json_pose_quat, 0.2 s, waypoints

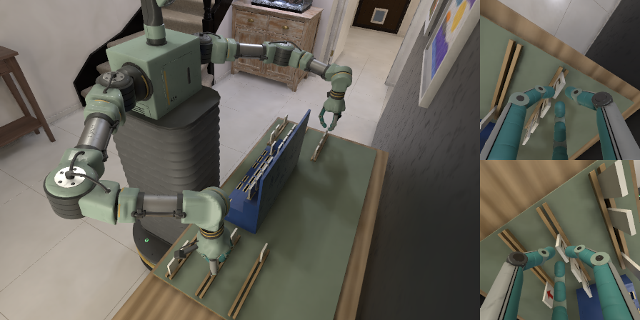R 493 -385 79, 5 0 -100, -50 87 -2, 20, tips 0 -17 146, 16 9 147, -16 9 147. L 599 440 87, 5 -1 -100, 51 86 2, 20, tips 0 18 147, 16 -9 147, -15 -9 146. Base. Camera 704 -700 804, -33 67 -67, 88 48 4
{"right": {"position": [0.493, -0.385, 0.079], "rotation": [0.024, -0.258, 0.966, -0.006], "gripper": 0.020, "thumb": [0.000, -0.017, 0.146], "index": [0.016, 0.009, 0.147], "middle": [-0.016, 0.009, 0.147]}, "left": {"position": [0.599, 0.440, 0.087], "rotation": [0.025, 0.263, 0.964, 0.004], "gripper": 0.020, "thumb": [0.000, 0.018, 0.147], "index": [0.016, -0.009, 0.147], "middle": [-0.015, -0.009, 0.146]}, "base": [0.000, 0.000, 0.000]}

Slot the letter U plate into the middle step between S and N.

{"right": {"position": [0.494, -0.384, 0.071], "rotation": [0.024, -0.259, 0.966, -0.006], "middle": [-0.016, 0.008, 0.146]}, "left": {"position": [0.599, 0.440, 0.088], "rotation": [0.026, 0.263, 0.964, 0.003]}}
